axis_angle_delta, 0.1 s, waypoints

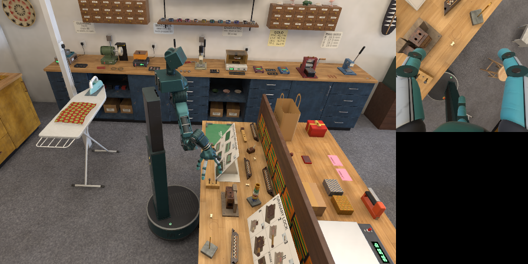R 107 -523 323, -15 -35 -92, -98 16 10, 148, tips 0 -84 153, 73 42 153, -73 42 153. Base. Camera -327 -1510 1411, 28 76 -59, 94 -33 3

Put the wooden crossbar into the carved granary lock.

stay
